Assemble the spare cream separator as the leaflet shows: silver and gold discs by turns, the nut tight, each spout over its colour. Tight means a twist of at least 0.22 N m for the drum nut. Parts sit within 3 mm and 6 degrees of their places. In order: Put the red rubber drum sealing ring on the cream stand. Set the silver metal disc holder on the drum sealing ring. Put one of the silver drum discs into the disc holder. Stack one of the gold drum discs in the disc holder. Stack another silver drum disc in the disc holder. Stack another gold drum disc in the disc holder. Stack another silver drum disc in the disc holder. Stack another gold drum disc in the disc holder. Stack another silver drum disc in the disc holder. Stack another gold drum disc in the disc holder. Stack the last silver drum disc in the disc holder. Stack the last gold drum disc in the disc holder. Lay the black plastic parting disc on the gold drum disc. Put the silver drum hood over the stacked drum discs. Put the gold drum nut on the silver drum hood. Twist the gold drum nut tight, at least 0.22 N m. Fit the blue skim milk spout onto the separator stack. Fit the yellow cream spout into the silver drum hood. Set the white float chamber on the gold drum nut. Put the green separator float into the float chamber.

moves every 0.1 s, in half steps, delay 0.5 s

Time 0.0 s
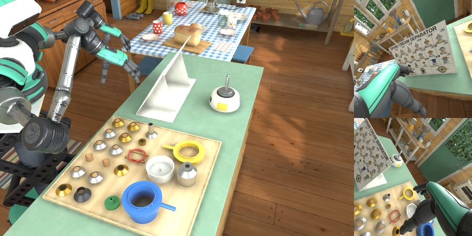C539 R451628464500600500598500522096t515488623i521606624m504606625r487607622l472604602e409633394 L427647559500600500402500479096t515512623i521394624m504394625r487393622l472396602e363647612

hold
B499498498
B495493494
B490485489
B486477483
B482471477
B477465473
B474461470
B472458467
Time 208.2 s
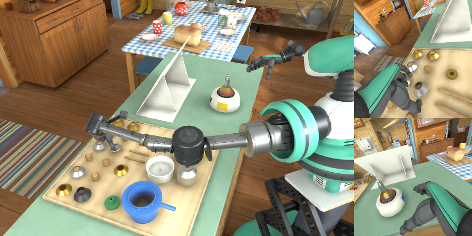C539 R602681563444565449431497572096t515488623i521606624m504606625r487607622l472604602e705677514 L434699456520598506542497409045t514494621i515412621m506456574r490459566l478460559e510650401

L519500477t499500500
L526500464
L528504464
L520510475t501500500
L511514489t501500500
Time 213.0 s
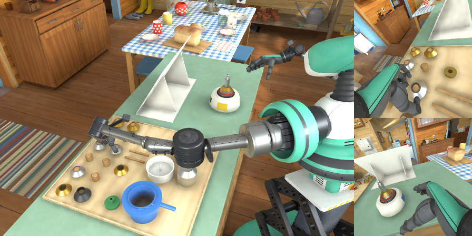C539 R603681563444565449431497572096t515488623i521606624m504606625r487607622l472604602e705677514 L436705457520598505542496409037t515489612i515418614m506456574r490459566l479461560e510650399

L500504500
hold
hold
L500506500
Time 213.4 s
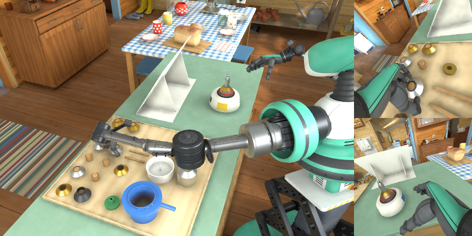C539 R602681563444565449431497572096t515488623i521606624m504606625r487607622l472604602e705677514 L437710457520598506542497409037t515489612i515418614m506456574r490459566l479461560e510651398

L500508500502500500500m500500502
hold
Lt500499500
Lm500500503
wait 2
Li501505494m500500502
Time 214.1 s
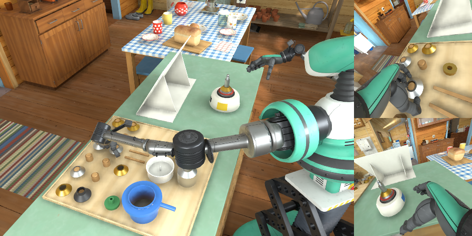C539 R603681563444565449431497572096t515488623i521606624m504606625r487607622l472604602e705677514 L437710458520598506542497409037t515489612i515418614m506457573r490459566l479461560e510651399

Lm500500501
Li501504495
Li501503499
Li501505500
Lt500498500i500501500
Lt501495499i500502499m500499500r500500499l500500499
Lt501494499m500500498r500500497l500500497
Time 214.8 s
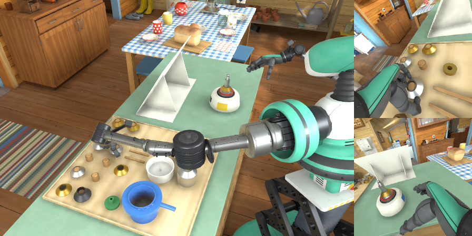C539 R603681563444565449431497572096t515488623i521606624m504606625r487607622l472604602e705677514 L437710458519598507542498409034t515489612i516423608m506457573r490459566l479461560e510651398

Li500504499m500500497
Lt500492498i501506498m500500497r500500497l501500497
L500502500t500491498i501507498m500500497r500500497l501499498
Lm500500497l501499498
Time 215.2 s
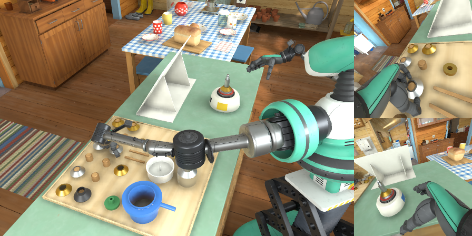C539 R603681563444565449431497572096t515488623i521606624m504606625r487607622l472604602e705677514 L437710458520598507542498409034t515490612i516424608m506457572r490459566l479461560e510651398

Lm500500497r500500497l500499498
Lm500500497l500500498
Lm500500497r500499497l500500498
hold
Li501508498m500499498r500499498l500499498
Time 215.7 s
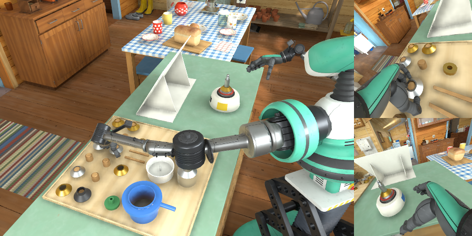C539 R603681563444565449431497572096t515488623i521606624m504606625r487607622l472604602e705677514 L437711458520598507542498409033t516488611i516423607m506456569r490459563l479461556e510652398

hold
L502496500t499492500r499499498
L502488500
L500476500
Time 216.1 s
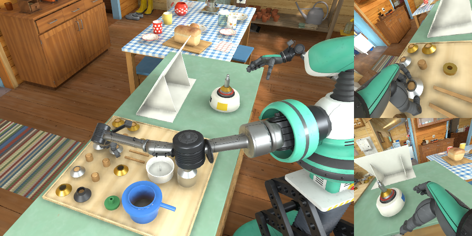C539 R603681563444565449431497572096t515488623i521606624m504606625r487607622l472604602e705677514 L437711458520598507542498409033t516488611i516423607m506456565r490459559l479460553e510652399

L498460500t500496499i500503499m500500501r500499500
L500456500t501495496i500502500m500500502r500500501l500500501
L500464498t501497496i500501500
L500476500t501503498i500500502m500501511r500502509l501502508
Lt501499499i500503502m500501510r500502509
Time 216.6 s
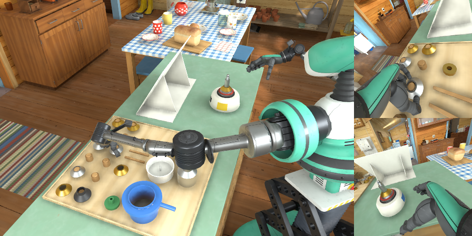C539 R603681563444565449431497572096t515488623i521606624m504606625r487607622l472604602e705677514 L437710458520598506542497409031t515487611i516425607m506455563r490458556l478459552e510651398

Lt501496499i500504501
Li501505500
Lt501495499i501505500
Lt501496500i501505500
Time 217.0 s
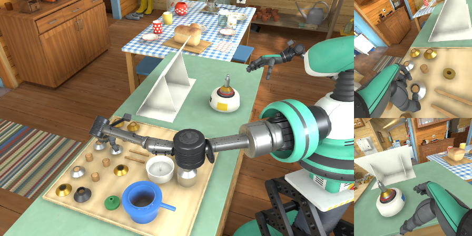C539 R603681563444565449431497572096t515488623i521606624m504606625r487607622l472604602e705677514 L437703458520598507542498409023t515481609i517430606m506455564r490458557l478459552e510649397

Lt501500500i499497500
L496498496t499507500i498487500
L492498495t498513504i497482504
L488498493t498512506i498485506
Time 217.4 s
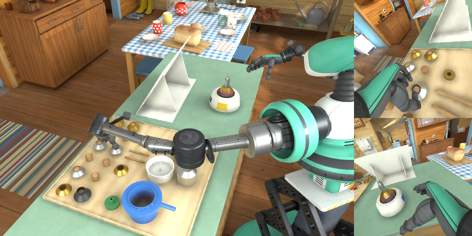C539 R602681563444565449431497572096t515488623i521606624m504606625r487607622l472604602e705677514 L437701458520598507542497409017t516477607i517434608m506456574r490460566l479461560e510649397

L488500493
hold
Lt499501501
L500498500
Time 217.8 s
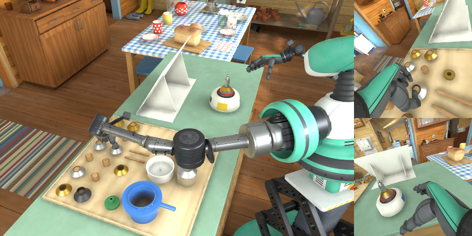C539 R603681563444565449431497572096t515488623i521606624m504606625r487607622l472604602e705677514 L436701457520598507542497409017t517477606i517432608m506456574r490460566l479461560e510649397

hold
hold
hold
L508512501
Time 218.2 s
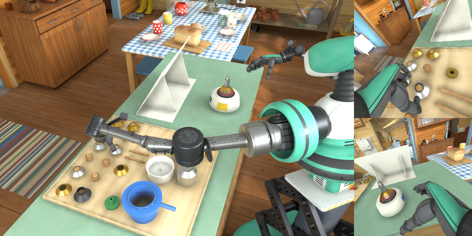C539 R602681563444565449431497572096t515488623i521606624m504606625r487607622l472604602e705677514 L434701456520598507542498409036t515488612i515417614m506456574r490460566l479461560e510650400

L514526505
L514536505
L510536505
L506532502
